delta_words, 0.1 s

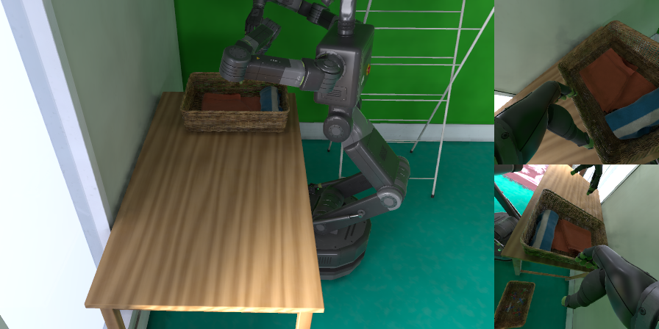R 52 816 2065, 3 100 8, -38 8 -92, 80, tips 15 -1 125, 21 94 126, 4 94 126, -13 95 122, -28 96 107. L 30 816 1637, 23 97 6, 97 -23 -5, 96, tips 15 11 123, 21 -100 126, 4 -105 125, -13 -106 122, -27 -101 104. Base. Camera 1080, 0 62 78, 100 0 0

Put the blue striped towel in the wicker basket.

R right 4 up 4 away 3 tipaway 0 open 6t500496500i500504500m500504500r500504500l500504498 L left 3 up 6 near 27 tipleft 1 close 1t500501500i500496498m500501500r500500500l499497498 B500500500
